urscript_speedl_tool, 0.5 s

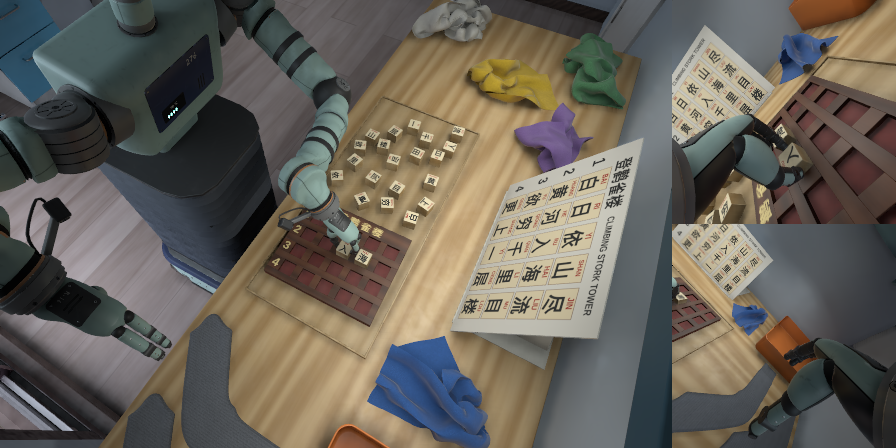R -265 497 124, 0 100 0, 87 0 -48, 81, tips 13 -10 103, 18 89 104, 3 90 105. L 14 776 371, 2 100 1, -87 2 49, 15, tips 13 -21 104, 13 -58 106, 6 -38 52. Base. Camera 1580, -1 87 48, 100 1 0

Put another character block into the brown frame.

speedl(in_tool([0.000, 0.000, 0.000, 0.00, 0.00, 0.00]), a=5) # right
rq_move(0) # right
set_thumb([0.000, 0.000, 0.000]) # right
set_index([0.000, 0.000, 0.000]) # right
set_middle([0.000, 0.000, 0.000]) # right
speedl(in_tool([0.000, 0.001, -0.003, 0.00, 0.00, 0.00]), a=5) # left
rq_move(195) # left
set_thumb([-0.003, 0.039, 0.008]) # left
set_index([-0.002, -0.038, 0.009]) # left
set_middle([0.000, 0.000, 0.000]) # left
set_base([0.000, 0.000, 0.000])
